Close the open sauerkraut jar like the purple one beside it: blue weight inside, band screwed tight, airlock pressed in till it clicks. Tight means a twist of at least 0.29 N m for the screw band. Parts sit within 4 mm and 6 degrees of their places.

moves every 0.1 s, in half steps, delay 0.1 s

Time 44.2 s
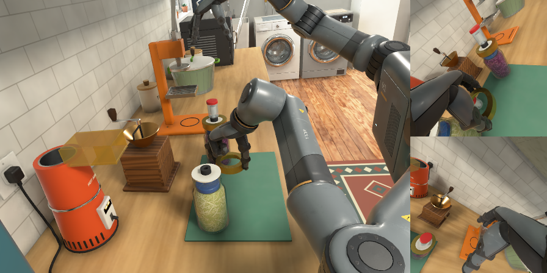C528 R500538472501600500404500528095t517491623i529602625m506603625r482603621e586541505 L501602405500600500583500444067t516497624i527415625m506413624r487458557e537577303

R518540435484520519500 L461420511500430500500e456456586
R519554422481522522500 L464420490501432502500e472442567
R521560417478524526500 L469428463501432502500e491420531
R523560414478526526500 L476442437500432500500e506414504
R521562415478526526500 L484460418500432500500e518422485
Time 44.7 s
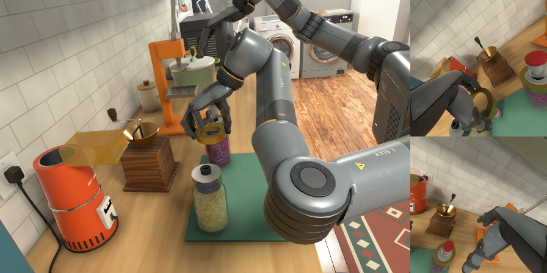C528 R503549455481597487412489546095t517491623i529602625m506603625r482603621e588547509 L490581406500600500600500505067t516497624i527415625m506413624r487458557e527562320

R519564416478524526500 L489480410500432500500e525432475
R520568417477524524500 L495506410500432500500e525448475
R518566418477526524500 L501530418500434500500e521462481
R517566416478526526500 L502546444500444500500e510474498
R516568414478526526500e437520447 L503548469500456500500e498486516
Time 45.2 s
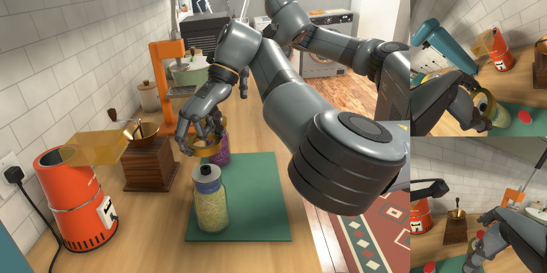C528 R507566432454585476430482569095t517491623i529602625m506603625r482603621e581553506 L488578383500600500577500564067t516497624i527415625m506413624r487458557e535545312

R514568415477526524500e439496436 L504532488500474500500e493492520
R515570417479526523500e439478421 L503514497500490500500e492494518
R515570417480526525500e440476405
R513570416478526526500e443480391
R508570415478526526500e449488380 Lt504466497r500499500
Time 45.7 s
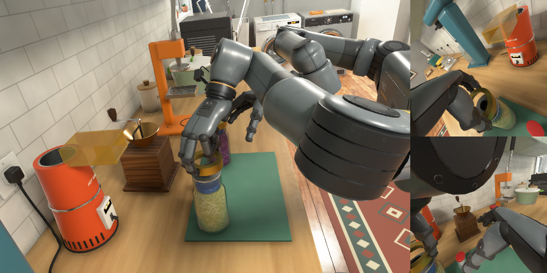C528 R509584409430566474453484587095t517491623i529602625m506603625r482603621e564550485 L488585379500600500561500579067t516497624i527415625m506413624r487458557e536541312

R504572417478526526500e460498368
R501574418477526524500e472510365
R498570422479524523500e486518368
R493558436482520520500e498516389
R486544454487516516500e505514419
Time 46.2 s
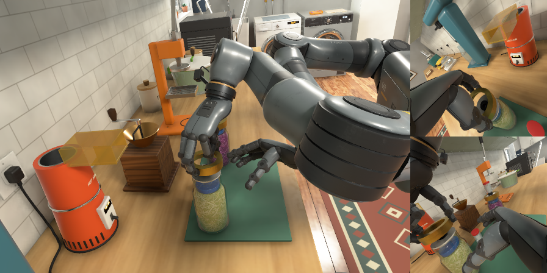C528 R509603388411542483479494598095t517491623i529602625m506603625r482603621e555550447 L488585379500600500561500579067t517498624i527415625m506413624r486457557e536541312

R489526476493508509500e506504455
R497512493496502501500e503496486
R500502500497500499500e501494502
R503500501e498500507
hold
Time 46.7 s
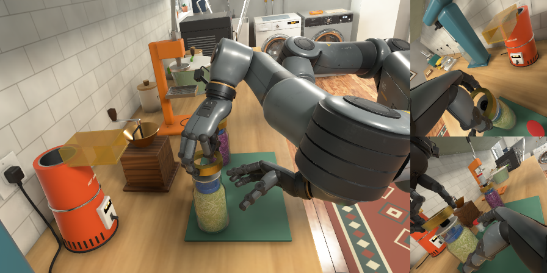C528 R506608381407534487487500599095t517491623i529602625m506603625r482603621e556550434 L488585379500600500561500579067t517498624i527415625m506413624r486457557e536541312

hold
hold
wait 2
R506502500
hold
hold
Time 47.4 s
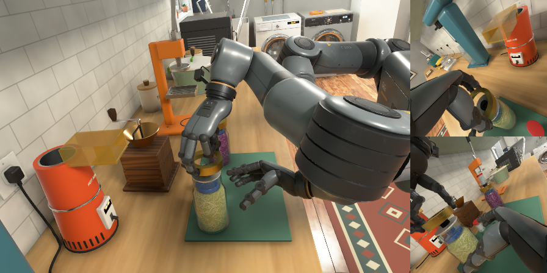C528 R506609382407535487486500599095t517491623i529602625m506603625r482603621e556550434 L488585379500600500561500579067t517498624i527415625m506413624r486457557e536541312

hold
R478508500e500500500
R455516500
R445520497
R442522494e493536503
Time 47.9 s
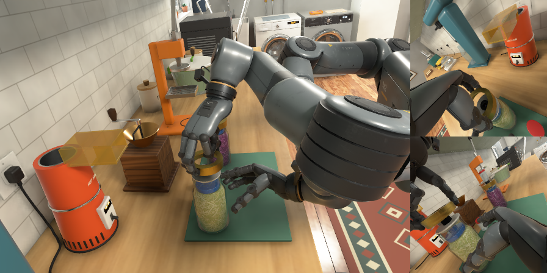C528 R500611381407534487487500599095t517491623i529602625m506603625r482603621e556550433 L488585379500600500561500579067t517498624i527415625m506413624r486457557e536541312

R448520494e490548508
R464516495e492546512
R482508498
L504500500
R502500499501500502500
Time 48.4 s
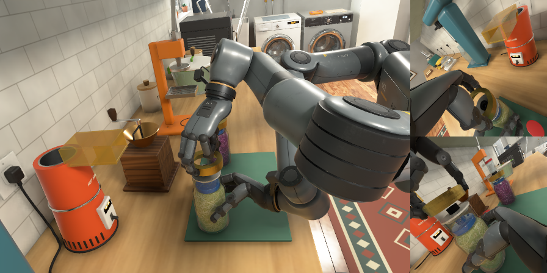C528 R489615380407535488487500599095t517491623i529602625m506603625r482603621e555559433 L488585379500600500561500579067t517498624i527415625m506413624r486457557e536541312

hold
hold
R504500500500498500500t500502501i500498500m500498500r500497500
Rt500504501i500496500m500496500r500495500e495516515
R502500499500496500500i500501500m500496500 Lt502466497
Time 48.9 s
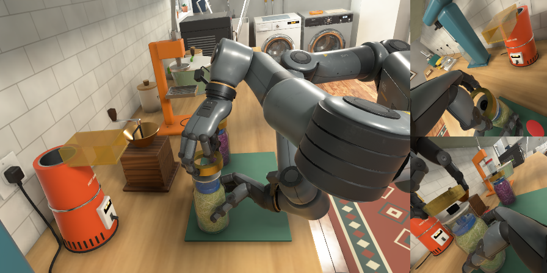C528 R489614380407534487486500599092t517492623i528600625m506602625r483601621e555559433 L488585379500600500561500579067t517498624i527415625m506413624r486457557e536541312

R502502499t500503500m500496500r500495500
R502502499500498500500t500498500m500496500r500495500
R503502501500498500500m500496500r500495500e501492504
R503500501500496500500m500495500r500495500e502486499
Rm500495500r500495500e502488499
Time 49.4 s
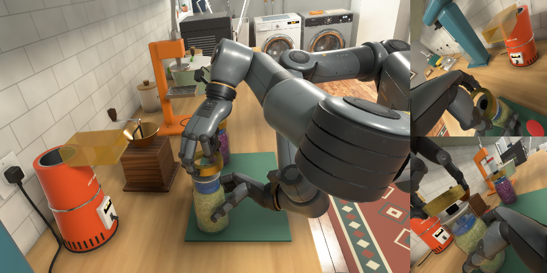C528 R489615380407534484483500599090t517492623i529601625m506595625r483593621e555559435 L488585379500600500561500579067t517498624i527415625m506413624r486457557e536541312

Rm500495500r500495500
R504502499t500507502i500499501m500499500r500502500
Rt500520504i499492502m500496500
Rt501532503i499485503m500493500
Rt501531501i499485502m500491499r500497500 L504502499
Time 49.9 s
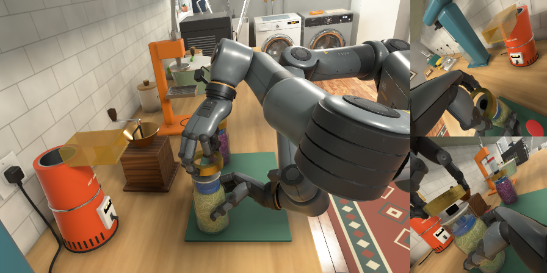C528 R489615380408534484482500598079t517499625i528597626m506593625r483593621e555557434 L488585379500600500561500579067t517498624i527415625m506413624r486457557e536541312

Rt501527500i499485502m500488499r500495500 L499510498
Ri499485502m500487499r500496500 L497520497e494502511
Ri499487502r500499500 L499526498e495498510
Ri499488502m500488499r500501500 L502524499e494498513
L504522499e492500514
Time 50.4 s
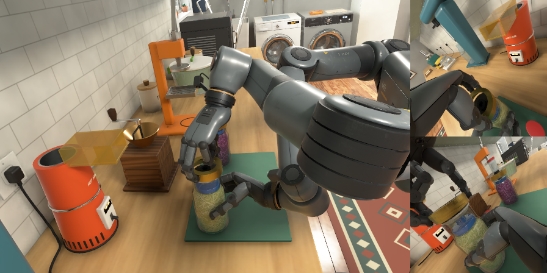C528 R489614380407534484483500598075t516502625i528595627m506593625r483591621e555557434 L487589379500600500561500579067t517498624i527415625m506413624r486457557e536541312

L504520499e492500514
Ri499486502m500489499r500498500 L502512499e492502514
hold
L504504499
Ri499487502r500501500
L504504499500504500500
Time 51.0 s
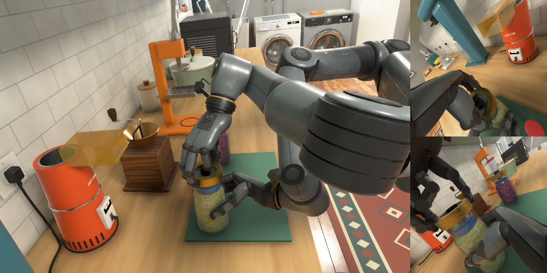C528 R489614380407534484483500598075t516502625i528595627m506592625r483591621e555557434 L487592379500600500561500579067t517497624i527415625m506413624r486457557e537540312

L504504499500524500500
Rt502526501m500490499r500499500 L504504500499550498500
L504506500499574498500
L505506502500592500500
L507506502500598500500e547510439
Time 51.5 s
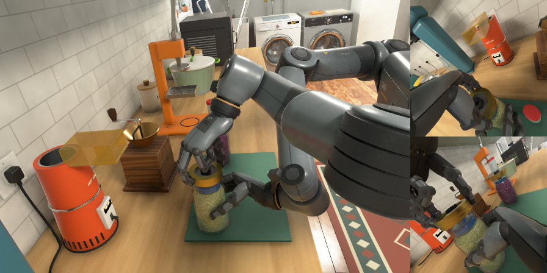C528 R489614380407534484483500598076t516501625i528596627m506592625r483591621e555557434 L487592379500600500588500547067t517497624i527415625m506413624r486457557e541541305

L507506502500600500500
L509506501500600500500
L508506499500598500500
L508506499499598498500
L506506498499596498500
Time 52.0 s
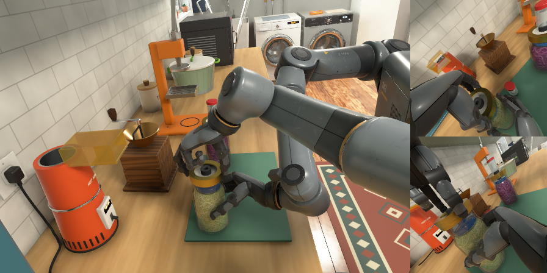C528 R489614380407534484483500598076t516501625i528596627m506592625r483591621e555557434 L488592380500600499591500458067t516497624i527415625m506413624r486457557e556543289

L505506496502592499500
L505506496502590499500
L502508495499592498500
L502508495497596499500e439504543
L502508495497598499500
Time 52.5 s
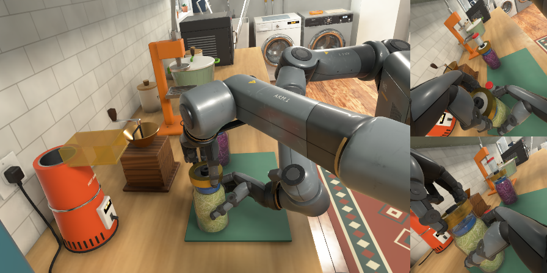C528 R489614380407534484483500598076t516501625i528596627m506592625r483591621e555557434 L488592379500600500527500404067t517497624i527415625m506413624r486457557e557544289

L502508495499600498500
Rt503526501i499487502r500501500 L502508495499600498500
L500506496497598499500e420518582
R503502501500498500500 L500506496497588499500
Ri499487502r500499500 L501506497497570499500
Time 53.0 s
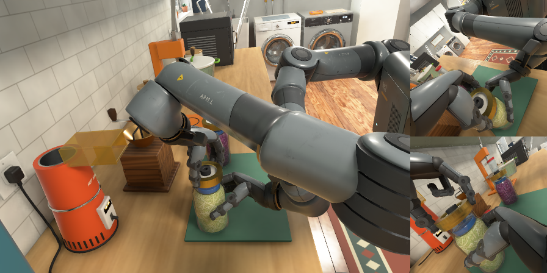C528 R489614380407534484483500598076t517501625i528595627m506592625r483592621e555557434 L489592379500600501440500420067t517497624i527415625m506413624r486457557e542547301

R502500499 L501506497498544501500
L501506497498520501500
Lt501467496
Ri499487502r500501500
Lt500470498i499516499m500515498
Lt500486500i500507500m500507499
L504506499499498503500t501500500i500499500m500500501
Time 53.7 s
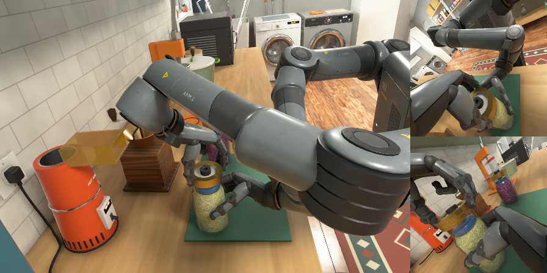C528 R489614380408534483482500598076t517501625i528595627m506592625r483592621e555557434 L489592379501600500421501439067t517497624i527415625m506413624r486457557e535549309

Ri499487502r500499500 L504506499499496503500t500501500m500499500
L502506499500496500500t500501500i500498500m500498500
L502504499500480500500t500501500i500498500
L504502500501458502500t501503500i500496500m500497500
L504500500501434502500t500505500i501492500m500493500r500502504e525492469
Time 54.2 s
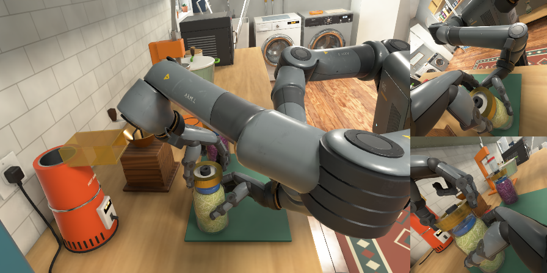C528 R489614380408534483482500598076t516501625i528595627m506592625r483591621e555557434 L489593379500600500426500433073t517500623i527412625m506410624r486457557e537549307

L504500500501416502500t500503500m500494500r500501505
L504498500503406501500t499500500i500497500m500497500r500501505
L503498501503404501500t500498500r500501505
L503500501503404501500r500501505
L503500503503404501500t500499500r500501504
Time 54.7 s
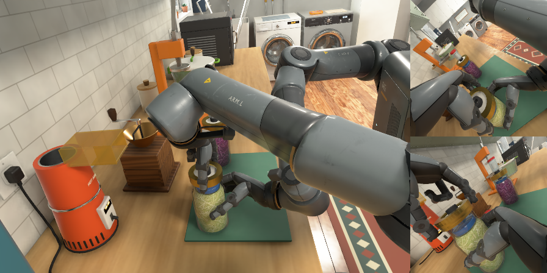C528 R489614380408534483482500598076t516501625i528595627m506592625r483591621e555557434 L489593379500600499494499400082t517503623i528405625m506404624r487459563e550545293

L503498503503406501500
L503498503501408502500e511492496
L503500503501408502500
L501500502501406502500
L500500500501406502500
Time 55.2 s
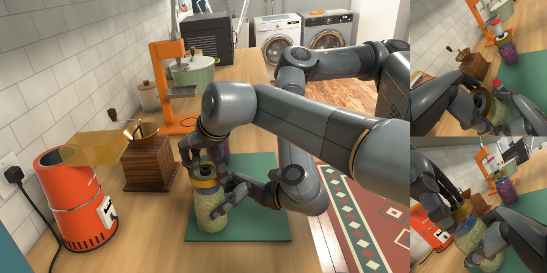C528 R489614380408534483482500598076t516501625i528595627m506592625r483591621e555557434 L488593379501600499573499432081t517502623i528405625m506404624r487460567e560543287

L500500500501404502500
L500500500501404502500
L499500498500404500500e428488569
L499500498498402501500
L499500498498402501500
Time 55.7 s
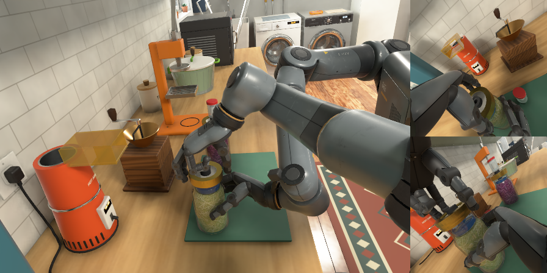C528 R489614380408534483482500598076t516501625i528595627m506592625r483591621e555557434 L488593379501600501599499515081t517502623i528405625m506404624r487460567e549542296

L501502497498414501500
L503500497498430501500e456494570
L503500497497454499500
L504500499499480498500
L504500499500496500500
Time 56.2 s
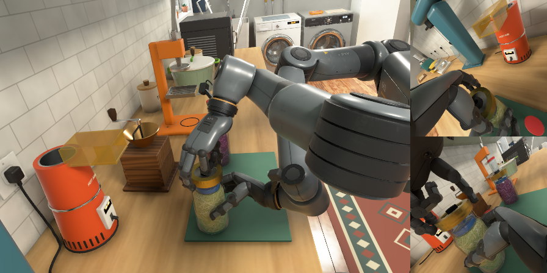C528 R489614380408534483482500598076t516501625i528595627m506592625r483591621e555557434 L487593379500600500565500576081t517502623i528405625m506404624r487460567e538540311

L504500499
Lt500499500m500501500
Lt500494500i500505500m500505500
L504502499500498500500e491498516
L504502499500496500500t500495500i500505500m500505500e494490517
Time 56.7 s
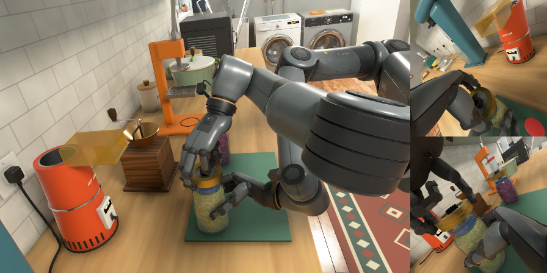C528 R489614380408534483482500598076t516501625i528595627m506592625r483591621e555557434 L487593379500600500564500577075t517499623i528408625m506407624r487460567e537539312

L504500499500496500500t500501500i500505500m500505500e495490519
Lt500501500i500505500m500505500e494496517
L502500499500498500500t500498500i500499500m500501500
Lt501484500i500504500m500505499r500500499
Lt501471499i499510500m500510499r500500497
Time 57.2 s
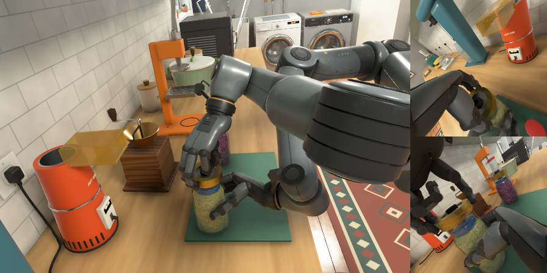C528 R489614380408534483482500598076t516501625i528595627m506592625r483591621e555557434 L487593379500600500561500579072t517499623i527411625m506411625r487460567e538537313

L504500500500516500500t502464497i499516500m500515498
L504500500500540500500t502466497m500516498r500500497
L504500500500566500500t502466496i499518499m500518497r500500497
L504502500500584500500r500500497
L507502502500596500500r500500497
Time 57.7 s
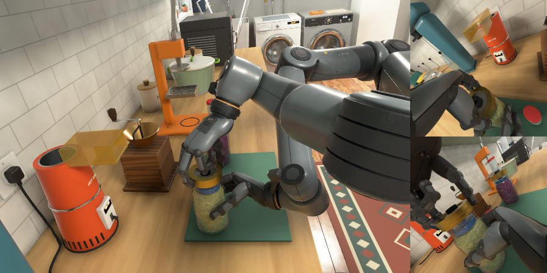C528 R489614380408534483482500598076t517501625i528595627m506592625r483591621e555557434 L487593379500600500586500552067t516496624i527413625m506411624r487460562e541538307

L507502502500598500500
L507502502500598500500t504466496r500499497
L507502502500598500500
L507502502502596499500
L506502500502596499500r500499499
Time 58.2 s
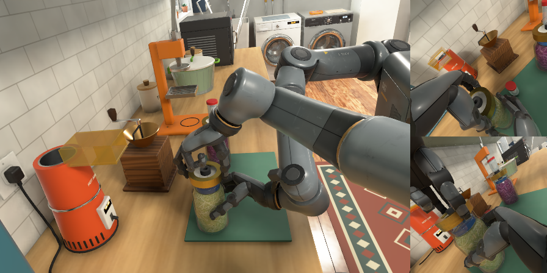C528 R489614380408534483482500598076t517501625i528595627m506592625r483591621e555557434 L488593379500600499593500464067t516496624i527413625m506411624r487459558e556543290

L506502500500592500500
L504502499498590501500e477494518
L504502499498590501500
L504504499500590500500
L504504499499594498500
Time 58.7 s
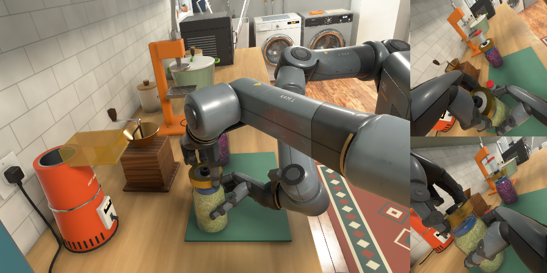C528 R489614380408534483482500598076t517501625i528595627m506592625r483591621e555557434 L488593379499600500533500406067t517496624i527413625m506412624r487458557e558543288

L506504498497596499500
Rt503525501i500487502m499490500r500501500 L506504498497600499500
L506504498497600499500e419516579
L504502499497594499500
Ri500487502m499490500r500499500 L504502499497580499500
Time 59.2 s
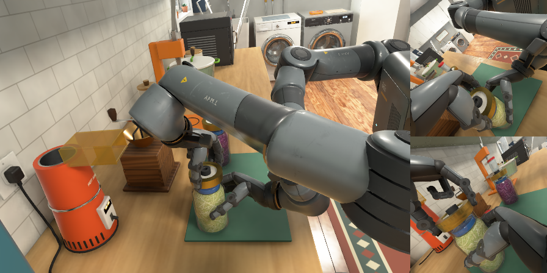C528 R489614380408534483482500598076t517501625i528595627m506592625r483592621e555557434 L489593379500600501446501416067t517496624i527413625m506412624r487458557e543546300

L506502498497560499500
L506502498496532501500
hold
Ri500487502m499490499r500501500
hold
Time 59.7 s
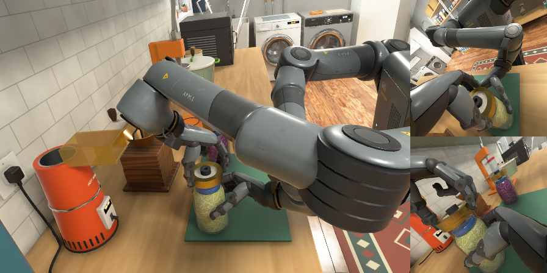C528 R489614380408534483482500598076t517501625i528596627m506592626r483591621e555557434 L489593378500600501420500440067t517496624i527413625m506412624r487458557e536548309

Lt501477499i499511500m500511499
L504502499500498500500t500495500i500502500m500503500
Ri500487502m499491500r500499500 Lt500501500i500499500m500499500
L504502499498498501500t500501500i500498500m500498500
L504502499498490501500t500501500i500498500m500498500
Rt503525501i500487502m499490499r500501500 L502502499501468502500t500501500i500497500m500498500
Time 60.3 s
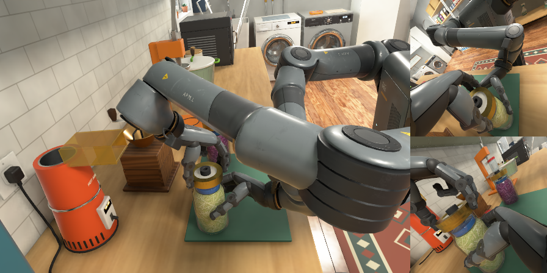C528 R489614380408534483482500598076t517501625i528596627m506592626r483591621e555557434 L489593379500600500422500438073t517500624i527411625m506410624r487458557e536548309

L504502499501446502500t500504500i501494500m500494500r500501502e517492478
L504500500501424502500t500503500r500501505
Ri500488502m499491499r500499500 L505498502501410502500t500501500r500502506
L504500500503406501500r500501506
L504500500503404501500r500500504
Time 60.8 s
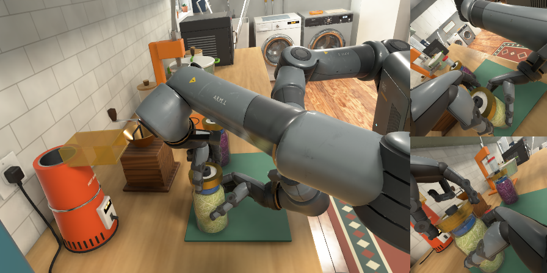C528 R489614380408534483482500598076t517500625i528595627m506591626r483592621e555557434 L489593379500600499475499403081t517503623i528405625m506404624r487460563e545545298

L503500503503404501500r500500503e540488472
Ri500488502m499491500r500501500 L503498503503406501500
L503498503501410502500
L503500503501412502500
L501500504501412502500
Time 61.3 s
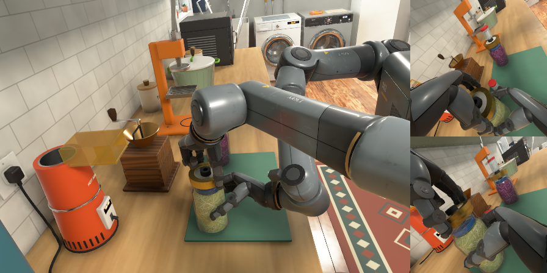C528 R489614380408534483482500598076t517500625i528595627m506591626r483592621e555557434 L488593379501600499559499419081t517502623i528405625m506404624r487460566e559543288

Ri500489502m499491499r500499500 L501500504501410502500
L501502502500406500500
L500502500500404500500e443488546
Ri500488502m499491499r500501500 L500500500501404502500
L500500500499404503500
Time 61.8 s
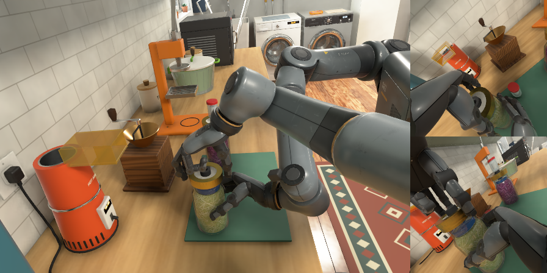C528 R489614380408534483482500598076t517500625i528595627m506591626r483591621e555557434 L488593379501600500600499493081t517502623i528405625m506404624r487460566e555542291

L499502498498404501500
Ri500488501m499491499r500499500 L499500498500404500500e433486588
Ri500489501m499491499 L501500497500418500500
Ri500489501m499491499 L503500497497436499500
Ri500491501m499490499r500501500 L504500499497462499500
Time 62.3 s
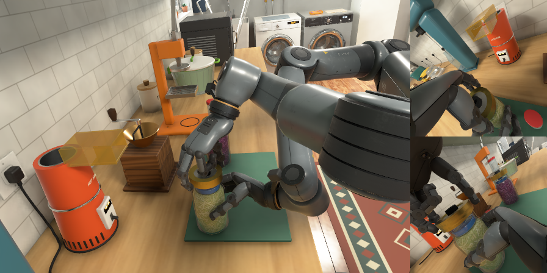C528 R489614380408534483482500598075t517501625i528593627m506592625r483591621e555557434 L487593379500600501573500568081t517502623i528405625m506404624r487460566e540538308

Rt502526500i500491501m499489499r500497500
Ri500490501m499489499 L504500499500498500500
hold
Ri500490501m499488499r500501500 Lt500497500i500502500m500502500
Ri500490501m499488499 L504502500500498500500t500494500i500504500m500505500
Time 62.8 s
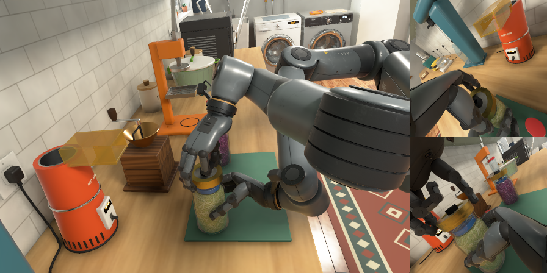C528 R489615380408534483482500598074t517502625i528592627m506592625r484590621e555557434 L487593379500600500565500576081t517502623i528405625m506404624r487460566e538538312

Ri500491501m499489499 Li500504500m500505500
Ri500491501m499489499r500498500 L504500500500498500500t500499500i500504500m500505500
Ri500491501m499489499r500497500 L502500499500496500500i500504500m500505500
Ri500490501m499488499 L502500499i500504500m500505500
Ri500490501m499488499r500500501 L504500499500498500500i500504500m500499500
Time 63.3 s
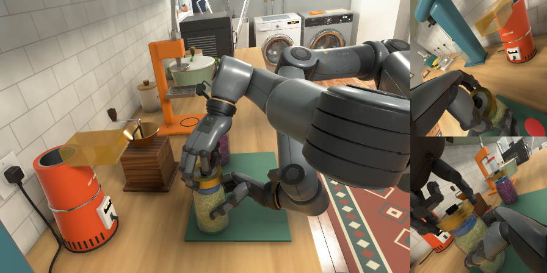C528 R489614380408534483482500598074t517502625i528593627m506592625r483591621e555557434 L487593379500600500562500578072t517500623i527412625m506411625r487460566e538538312

Ri501490501m499488499 L504500500t500499500i500504500m500499500
Ri501490501m499488499r500498500 L504500500500504500500t500493501i500502500m500503500
Ri501490501m499488499r500496500 L505500502500524500500t501480500i499508500m500510499r500500498
Ri501491501m499488499 L505500502500550500500t502469498i499514499m500515498r500500497
Ri501491501m499488499r500499500 L504502500500574500500t502467497i499517499m500517497e526510456
